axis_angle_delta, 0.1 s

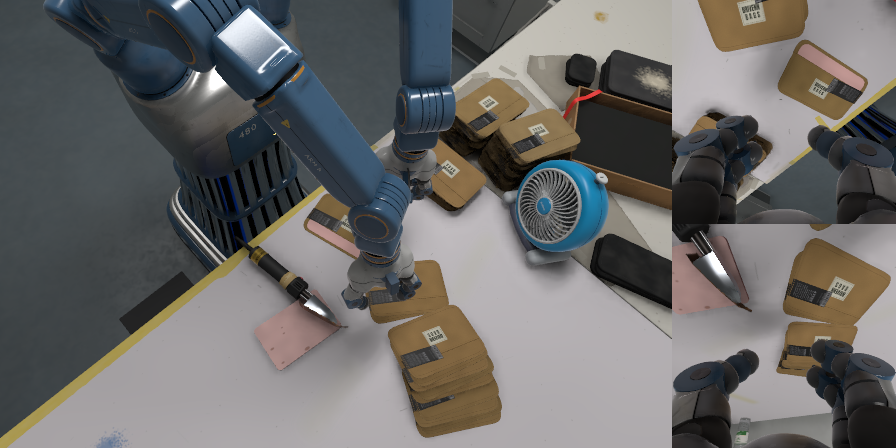R 633 -109 909, 28 -7 -96, 35 94 4, 46, tips 0 -35 116, 15 34 117, -15 34 117. L 508 63 919, -1 0 -100, -70 -72 0, 44, tips 0 34 115, 15 -33 117, -15 -33 117. Camera 705 -346 1626, -27 34 -90, 69 72 6

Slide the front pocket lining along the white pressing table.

right position: 2.0 2.2 -1.7; rotation: -0.08 -0.66 -0.75 4.7; gripper: 3.8; thumb: 0.0 0.2 0.0; index: 0.0 -0.2 0.0; middle: 0.0 -0.2 0.0
left position: -0.8 -1.5 -1.3; rotation: 0.00 0.00 -1.00 7.5; gripper: 4.4; thumb: 0.0 0.0 0.0; index: 0.0 0.0 0.0; middle: 0.0 0.0 0.0
